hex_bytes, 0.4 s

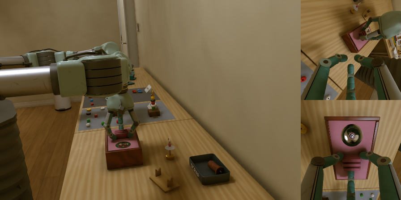R -121 371 884, -3 100 1, -94 -3 35, 47, tips 0 -29 146, 29 17 146, -28 17 146. L -161 295 1073, 12 74 -66, 14 -67 -73, 20, tips 0 18 147, 16 -9 146, -16 -9 147. Camera 453, -2 28 96, 100 6 0

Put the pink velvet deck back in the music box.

7F6810828806805801C568008008008008008008008008008057FF802800800800DAC800800800800800800800800800
